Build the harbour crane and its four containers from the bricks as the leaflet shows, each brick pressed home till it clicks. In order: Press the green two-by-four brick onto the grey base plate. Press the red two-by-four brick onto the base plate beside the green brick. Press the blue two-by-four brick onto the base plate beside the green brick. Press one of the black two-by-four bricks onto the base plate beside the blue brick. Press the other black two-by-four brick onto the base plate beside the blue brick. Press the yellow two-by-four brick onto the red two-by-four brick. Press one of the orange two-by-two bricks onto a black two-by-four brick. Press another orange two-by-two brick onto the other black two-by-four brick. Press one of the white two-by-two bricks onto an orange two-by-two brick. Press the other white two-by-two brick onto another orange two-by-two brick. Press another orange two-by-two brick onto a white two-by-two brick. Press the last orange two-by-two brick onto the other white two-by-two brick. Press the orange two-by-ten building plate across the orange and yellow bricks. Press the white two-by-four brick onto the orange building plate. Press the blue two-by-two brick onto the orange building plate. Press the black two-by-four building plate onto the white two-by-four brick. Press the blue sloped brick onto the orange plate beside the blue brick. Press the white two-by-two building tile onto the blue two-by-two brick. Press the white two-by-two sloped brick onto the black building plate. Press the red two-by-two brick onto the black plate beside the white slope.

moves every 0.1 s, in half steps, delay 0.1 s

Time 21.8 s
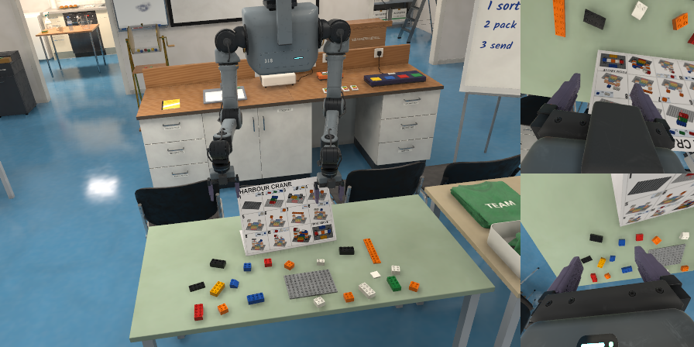C530 R447733619500600500599500512094e453684709 L556756639500600500401500488094e572684726

hold
B500500502
B500501509
B500501517
B500502526
B500502534
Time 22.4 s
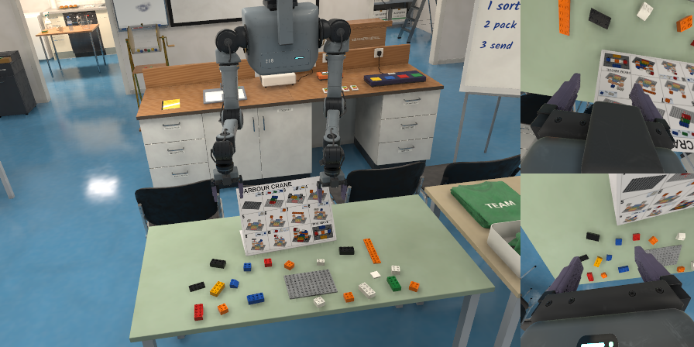C530 R453733617500600500599500516094e454684708 L560756641500600500401500484094e573684728

B500503542
B500504549
B501505555
B501506561
B501506566
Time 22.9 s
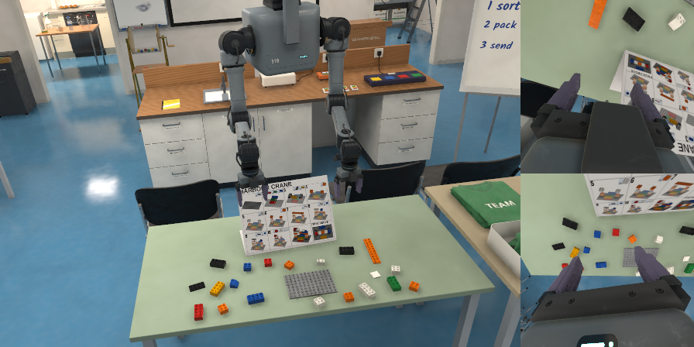C530 R480733608500600500594500534094e464684698 L581756651500600500406500466094e577684739

B502507571
B503508575
B503509577
B504509579
B505509580
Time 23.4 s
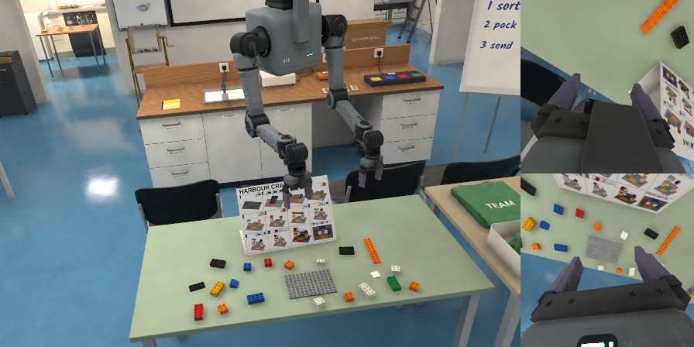C530 R525733604500600500581500559094e484684686 L610756674500600500419500441094e582684756

B506510580
B506510579
B507509577
B508508575
B508508571
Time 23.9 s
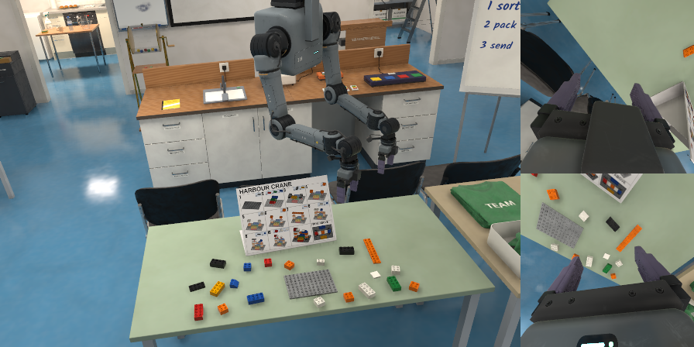C530 R575733612500600500559500581094e510684679 L635756705500600500441500419094e582684775

B508507567
B507506561
B507505556
B507505549
B506504542
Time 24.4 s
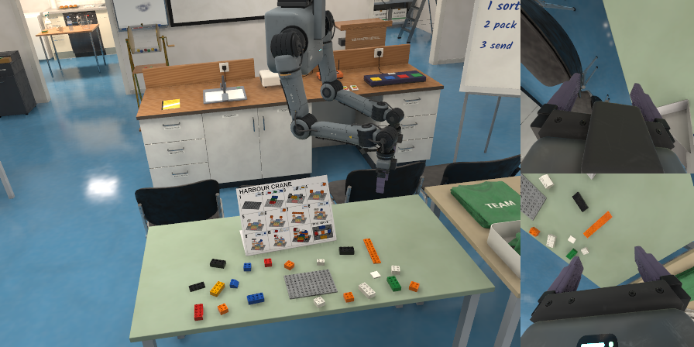C530 R611733628500600500538500592094e534684677 L648756732500600500462500408094e580684789

B505503534
B504502526
B503501518
B501500509
hold
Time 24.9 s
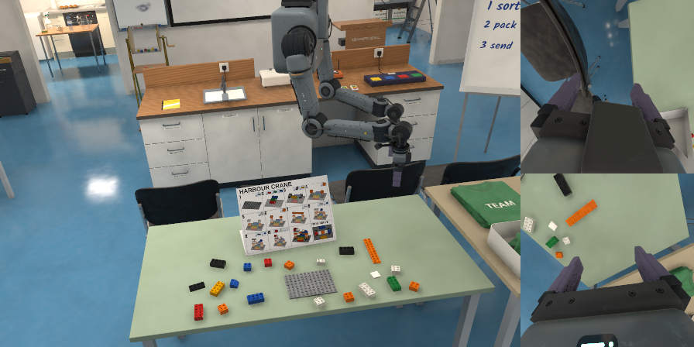C530 R627733638500600500528500596094e546684678 L652756745500600500472500404094e578684794

hold
hold
hold
R501494479491508480460 L523476493499500494500
R501484453482518465460 L550450484496500488500
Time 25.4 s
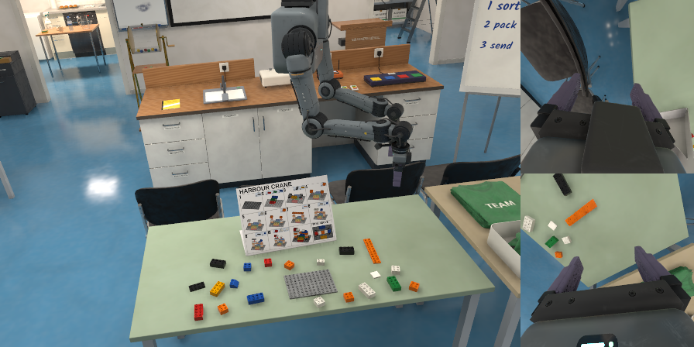C530 R627733637502600499529500596094e546684678 L652756745500600500472500404094e577684795

R494478437482526468460 L569426479492500483500
R491472426489530477500 L580410477491500480500
R488470420493532481500 L584398474490500478500
R488468417493534481460 L579394476491500476500
R486468416494536482500 L572392479491500476500
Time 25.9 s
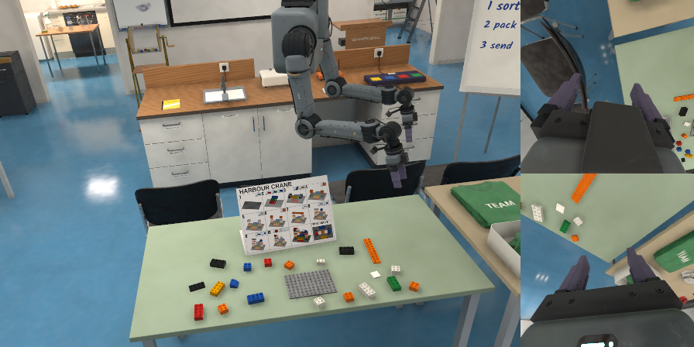C530 R625726618525595483554501584061e539685681 L672732739519598492472498404094e585682793

R486468416494536482500 L568388481490500478500
R486468416493534484500 L564386481490500478500
R483468417495534485500 L558384482490500478500
R483470417500534488500 L552380485491500476500
R485470418504534493500 L548376487491502476500
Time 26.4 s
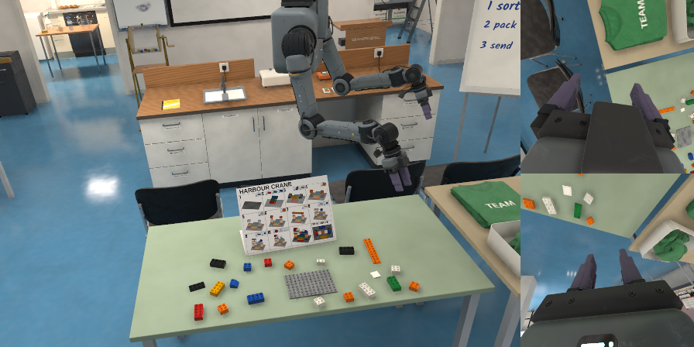C530 R620717594531590469579494562043e542684677 L690700733540590483471495404094e596678791

R484470420506534494500 L542374489491502476500
R482468418506534494500 L537374490491500476500
R481470420505534491500 L530372493490500475500
R483470421505532491500 L525370494490502475500
R484474431506528494500 L515370498491502476500
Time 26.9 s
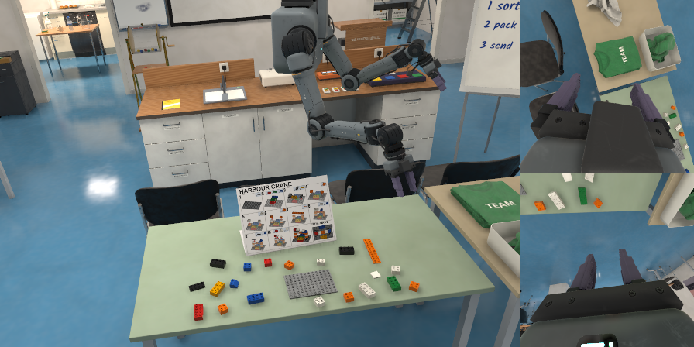C530 R616709572527590465593485532043e550680664 L700664731560576475469494405094e606673790

R488478443503524495500 L510368499490502475500
R492488467502514497500 L504366500490502475500
L499368502490500475500
L492368505490500475500
L483368508491502473500
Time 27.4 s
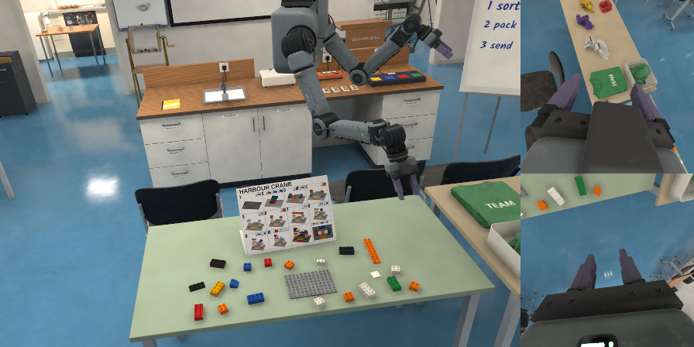C530 R613705562525590464596481518043e554676656 L701627731575557468466493406094e616665789

L478368510491502473500
L472372511491502473500
L465372514491502473500
L457376516489502472500
L451378519489504472500
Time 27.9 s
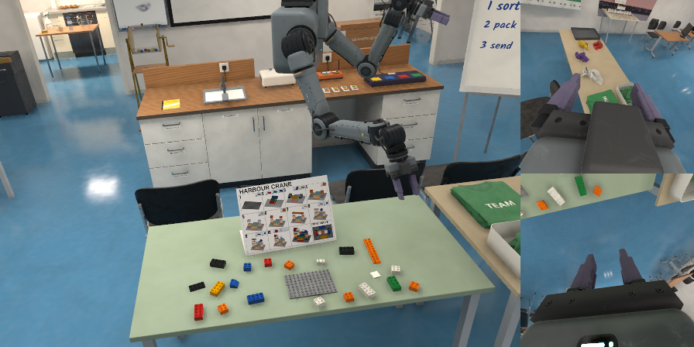C530 R613705562525590464596481519043e554676656 L693591734587533463462494408094e625656788

L444382522490504470500
L437384522490502470500
L433392524492502471500
L440410521491502476500
L452434517493502481500
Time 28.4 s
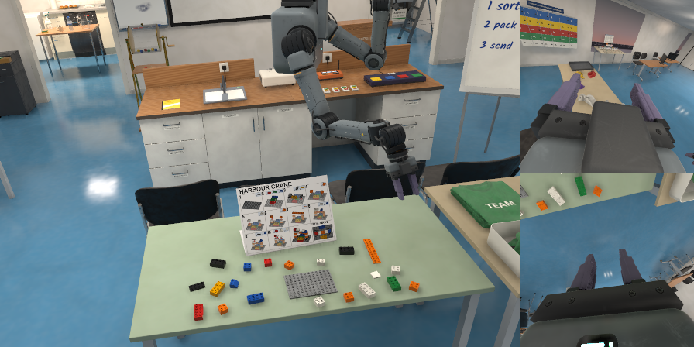C530 R613705562525590464596481519043e554676656 L676560741591505458458496409094e633645786

L472464511497502489500
hold
hold
hold
hold
Re517496503
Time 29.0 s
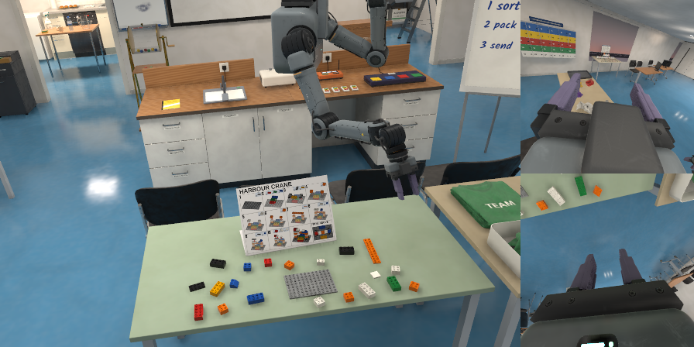C530 R613705562525590464596481519043e554676656 L672553742590498457457497410094e635642785

Re530490505
Re533488504
Re534486502
Re538482503
Re543478503
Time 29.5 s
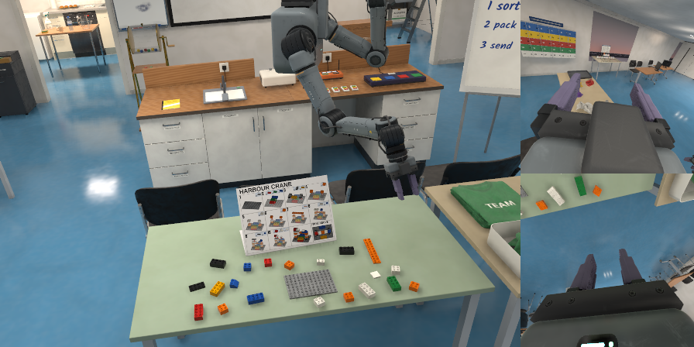C530 R613705562525590464596481519043e561673657 L672553742590498457457497410094e635642785

Re547476503
Re551472506
Re554466508
Re559460511
Re562456510
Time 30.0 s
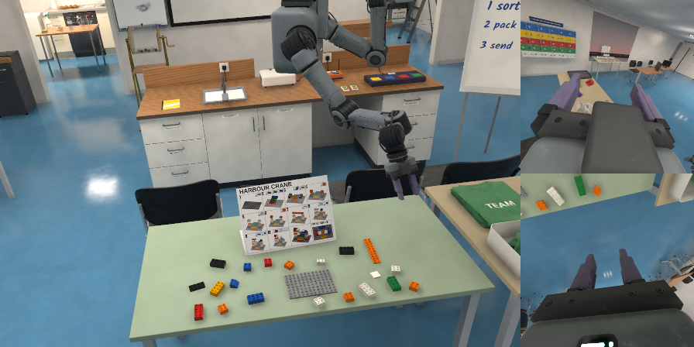C530 R613705562525590464596481519043e575666659 L672553742590498457457497410094e635642785

Re560450509
Re557446510
Re554440508
Re545446504
hold
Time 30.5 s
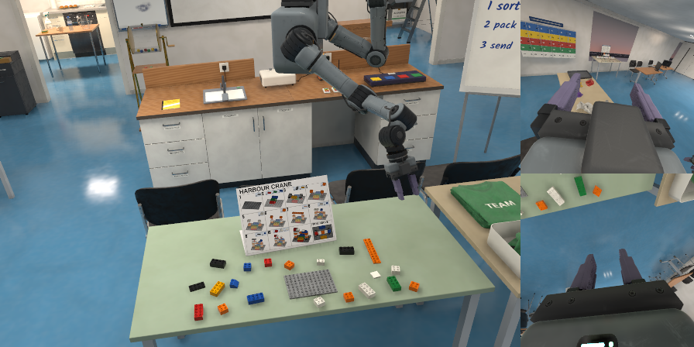C530 R613705562525590464596481519043e591652662 L672553742590498457457497410094e635642785

hold
hold
R500502500
R500506500e503504502 L500506500e502506504
R500514500e503510502 L500514500e501514506
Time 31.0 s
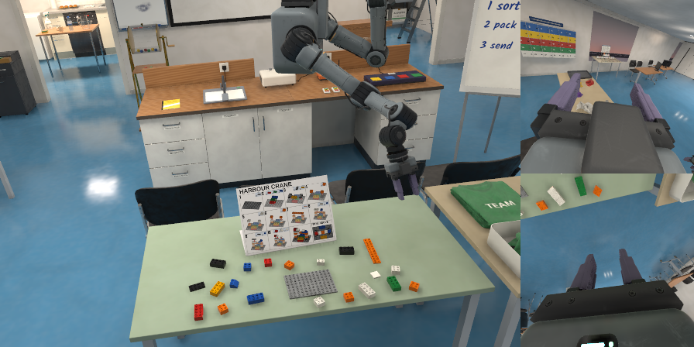C530 R613705562525590464596481519043e594648662 L672553742590498457457497410094e635642785

R500520500e502520501 L498522499e500522500
R500528500e500528500 L498528499e500528500
R500534500e500536500 L500534500e500534500
R500538500e500538500 L500538500e499540502
R500544500e499540502 L500544500e497546505
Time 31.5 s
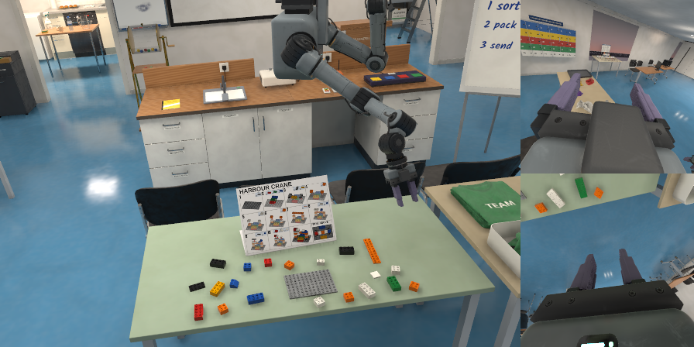C530 R613713562525590464596481519043e594654662 L671561742590498457457497410094e635648786

R500546500e499540502 L500546500e496546507
R500544500e499540502 L500544500e498544503
R500538500e502540501 L500538500e500540500
R500540500e502540501 L500538500e500540500
R500536500e500538500 L500536500e501538498
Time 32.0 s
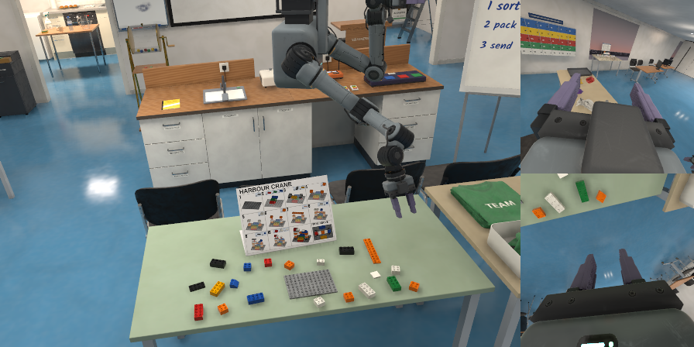C530 R613725562525590464596481519043e594665662 L671573742590498457457497410094e634660787

R500536500e500538500 L500538500e500538500
R501536498e500538500 L501536498e500538500
R498540499e500538500 L500538500e501540503
R498538499e500538500 L500538500e499540502
R500536500e502538501 L500538500e500538500
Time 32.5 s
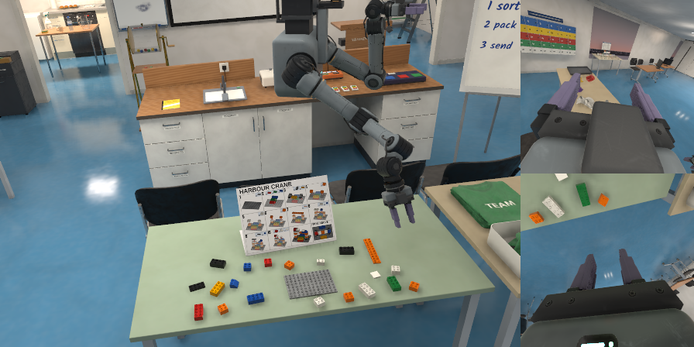C530 R613736562525590464596481519043e594676662 L671584742590498457457497410094e634671787

R500536500e502538501 L500536500e501538498
R500538500e502540501 L500536500e501538498
R500542500e499540502 L500540500e499542502
R500536500e500538500 L500538500e499538502
R500536500e502536501 L500536500e500538500
